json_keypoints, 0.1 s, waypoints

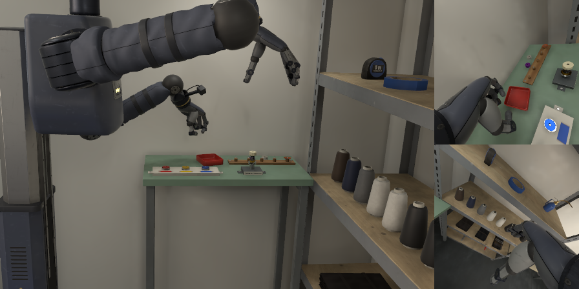R 508 14 379, 0 0 -100, 100 0 0, 96, tips 15 -12 123, 21 106 124, 4 106 125, -13 107 122, -28 104 102. L 346 493 113, 15 -10 -98, -53 -85 0, 21, tips 16 -22 106, 17 -72 107, 7 -44 74, -10 -40 66, -21 -39 60. Base. Camera 300 -1188 511, 6 97 -25, 100 -6 4
{"right": {"points": [508.5, 14.0, 499.2, 450.5, 14.0, 379.2, 566.5, 14.0, 379.2], "thumb": [14.9, -12.0, 123.1], "index": [21.1, 105.6, 124.2], "middle": [3.9, 106.3, 125.3], "ring": [-12.5, 106.7, 121.6], "little": [-28.1, 104.4, 102.2]}, "left": {"points": [327.5, 504.5, 231.3, 334.5, 475.6, 113.3, 356.5, 510.4, 113.3], "thumb": [16.3, -21.9, 106.0], "index": [16.7, -72.3, 107.5], "middle": [6.6, -43.9, 73.9], "ring": [-10.2, -40.3, 65.9], "little": [-21.1, -38.9, 59.6]}, "base": [0.0, 0.0, 0.000]}

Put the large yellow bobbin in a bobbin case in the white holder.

{"done": true}
